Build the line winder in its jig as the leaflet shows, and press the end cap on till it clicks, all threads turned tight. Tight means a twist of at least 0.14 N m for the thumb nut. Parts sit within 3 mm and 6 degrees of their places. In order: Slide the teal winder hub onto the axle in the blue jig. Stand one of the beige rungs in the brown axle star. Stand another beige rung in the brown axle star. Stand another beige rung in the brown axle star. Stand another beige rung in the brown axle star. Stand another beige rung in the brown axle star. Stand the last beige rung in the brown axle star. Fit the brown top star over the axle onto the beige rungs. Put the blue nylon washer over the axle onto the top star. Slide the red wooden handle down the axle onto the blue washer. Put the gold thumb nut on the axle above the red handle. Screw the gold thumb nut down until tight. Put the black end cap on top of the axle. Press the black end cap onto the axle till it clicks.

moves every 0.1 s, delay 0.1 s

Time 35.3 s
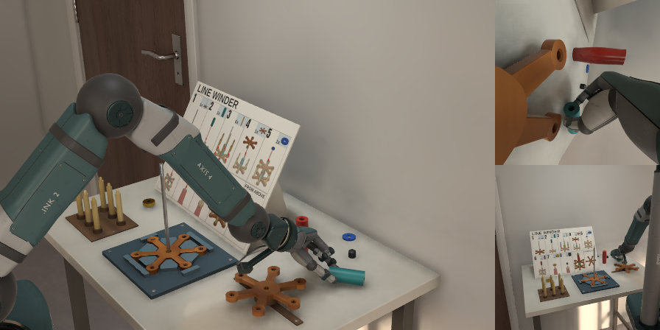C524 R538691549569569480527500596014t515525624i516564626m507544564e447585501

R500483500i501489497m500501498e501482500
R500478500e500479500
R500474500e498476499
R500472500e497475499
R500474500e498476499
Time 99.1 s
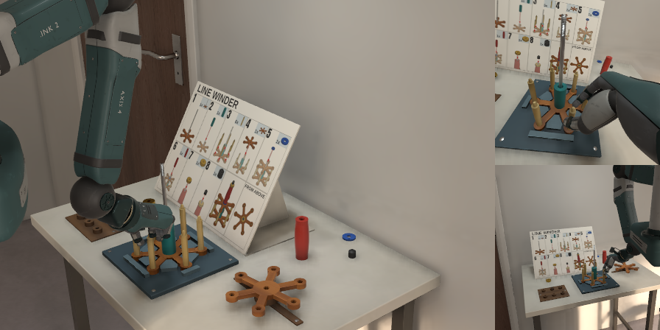C524 R448676557483586548594500534028t515516625i515575626m506544566e444547537

Ri500506500m500500506
Rm500500505
Rm500500503
hold
R501496497500501500500
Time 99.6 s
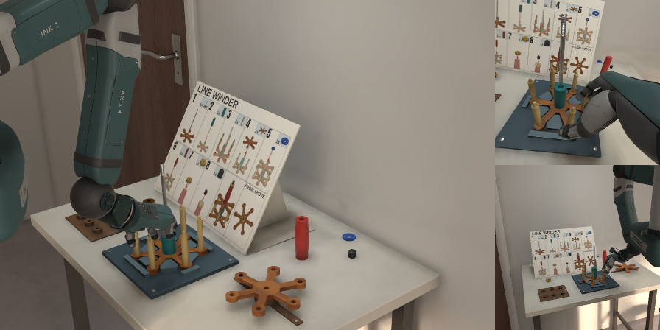C524 R448676557483586548594500534040t515509625i515585626m506543574e444547537

R502489493500502500500
R505480488499502500500
R508473485497501498500
R515470481494499495500
R527468479490497492500
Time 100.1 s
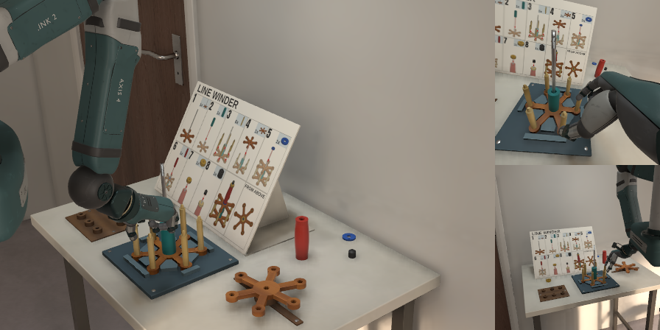C524 R451667552486587546595499532040t515509625i515585626m506543574e445535530

R537471479487495490500
R542478481485494490500
R544485483484492491500
R544489486484491491500
R544493487484490492500
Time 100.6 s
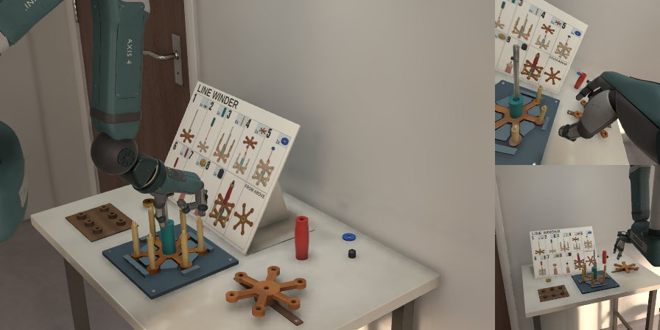C524 R471656542498597523590491543040t515509625i515585626m506543574e448519514

R543496487485490493500
R544500488485489493500
R545504488485489493500
R544512489485489494500
R540522489486489495500
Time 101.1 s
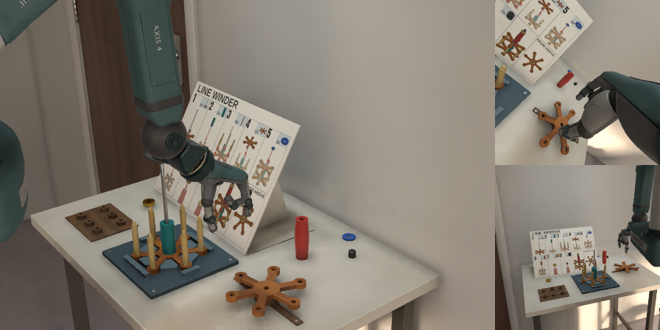C524 R496657536510599495578495563040t515509625i515585626m506543574e453520507

R531528492488490496500
R518527495492492497500
R507520498495495498500
hold
R500502499
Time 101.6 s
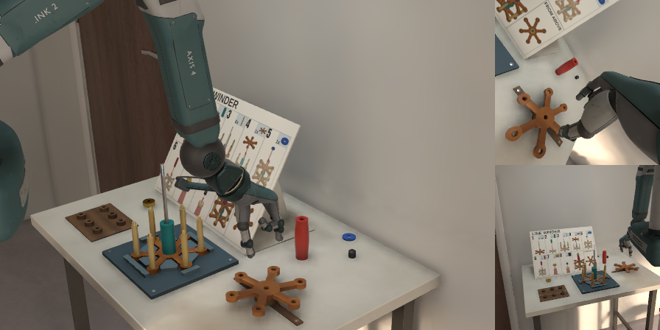C524 R505668534516597484569500572040t515509625i515585626m506543574e461530508

hold
R500500500500500500500
R500502500
R500509500e500509500
R500517500e500517500
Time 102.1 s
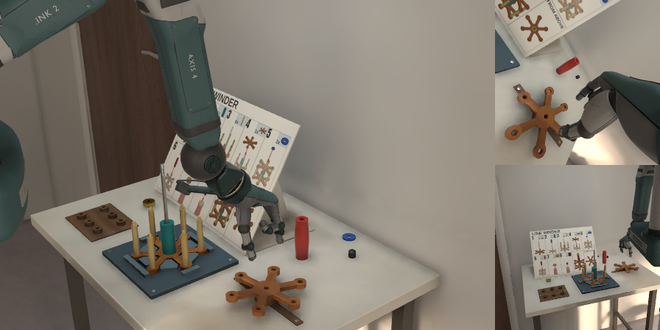C524 R505669534516597484569500572040t515509625i515585626m506543574e461531508

R500524500e501524500
R500527500e502526501
R500525500e501525501
R500522500e500522500
R500519500e499519499
